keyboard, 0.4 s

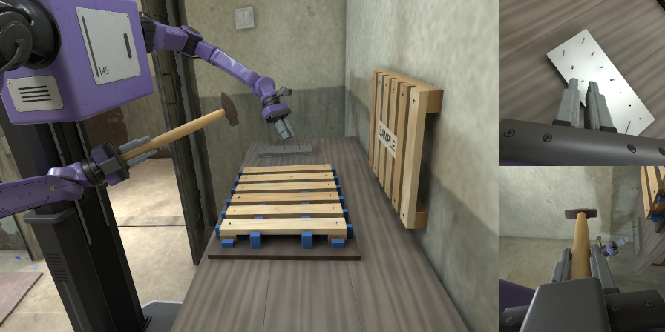R -275 217 754, 89 -24 38, 27 96 -1, 25. L 110 336 1135, 35 81 -46, -80 0 -61, 13. Base. Camera 1193, -4 36 93, 100 10 0

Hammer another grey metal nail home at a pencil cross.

R> x25 L> d3 f19 s6 i2 j2
